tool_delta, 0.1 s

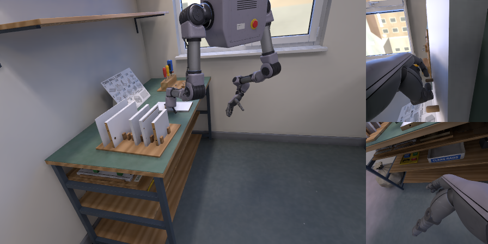R 316 680 1354, 4 63 -77, -86 41 29, 96, tips 15 -12 123, 26 105 124, 5 106 125, -16 106 122, -40 102 103. L -186 587 1445, -61 49 62, -59 23 -77, 7, tips 16 -31 108, 22 -62 109, 5 -43 74, -11 -40 66, -27 -38 59. Base. Camera 1417, -5 47 88, 99 11 0

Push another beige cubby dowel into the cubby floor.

Rt500500500i500500500m500500500r500500500 L485497492500501500499t500501500i500500500m500500500r500500500l500500500 B500500500
